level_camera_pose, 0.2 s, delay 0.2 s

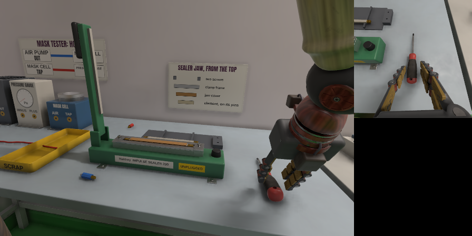R 234 250 383, 10 84 54, 99 -3 -13, 45. Base. Camera 296, 1 29 96, 100 -3 0
R559562346510584554599497487045 B500500500

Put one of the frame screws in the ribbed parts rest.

R555551346509587548581466547022
